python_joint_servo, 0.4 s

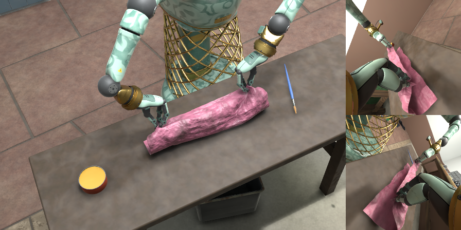R joints 120 27 -38 73 -124 81 11, 375 -346 546, 24 3 -97, -1 100 3, 0, tips 13 31 105, 18 42 105, 4 40 105. L joints 117 6 46 100 -45 -9 -37, 373 -62 546, 17 -3 -98, -1 100 -3, 0, tips 10 -33 104, 18 -40 105, 3 -43 107. Torso joints 324. Camera 1089 -563 1432, -61 23 -76, 42 90 -7
right.servo_j([2.095, 0.475, -0.658, 1.283, -2.159, 1.406, 0.196])
right.gripper.move(0.000)
right.move_thumb(0.013, 0.031, 0.105)
right.move_index(0.018, 0.042, 0.105)
right.move_middle(0.004, 0.040, 0.105)
left.servo_j([2.040, 0.111, 0.797, 1.745, -0.787, -0.163, -0.648])
left.gripper.move(0.000)
left.move_thumb(0.010, -0.033, 0.104)
left.move_index(0.018, -0.040, 0.105)
left.move_middle(0.003, -0.043, 0.107)
torso.move(0.324)

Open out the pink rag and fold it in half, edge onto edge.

right.servo_j([1.852, 0.526, -0.525, 0.997, -2.080, 1.403, 0.266])
right.move_thumb(0.018, 0.069, 0.083)
right.move_index(0.015, 0.017, 0.092)
right.move_middle(0.004, 0.028, 0.098)
left.servo_j([1.800, 0.122, 0.870, 1.486, -0.824, -0.277, -0.799])
left.move_thumb(0.017, -0.065, 0.085)
left.move_index(0.015, -0.019, 0.092)
left.move_middle(0.005, -0.029, 0.098)
